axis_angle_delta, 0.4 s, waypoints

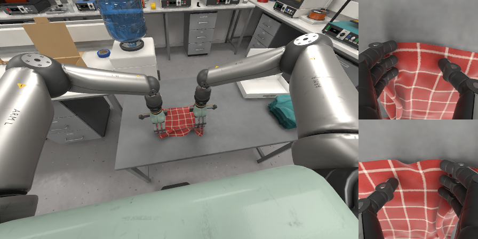R 528 -200 803, 0 -1 -100, -100 1 0, 61, tips 0 -40 145, 23 39 147, 0 39 147, -23 38 147. L 527 35 804, 0 0 -100, 100 -1 0, 60, tips 0 39 145, 23 -38 147, 0 -38 147, -23 -38 147. Base. Head -10 55. Camera 127 -13 1425, 56 -10 -82, -17 -98 0

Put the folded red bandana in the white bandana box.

right position: -0.6 0.0 -0.3; thumb: 0.0 0.0 0.0; index: 0.0 -0.1 0.0; middle: 0.0 -0.1 0.0; ring: 0.0 0.0 0.0
left position: 0.0 0.0 -0.3; gripper: 6.1; thumb: 0.0 0.0 0.0; index: 0.0 0.0 0.0; middle: 0.0 0.0 0.0; ring: 0.0 0.0 0.0
base: 0.0 0.0 0.0
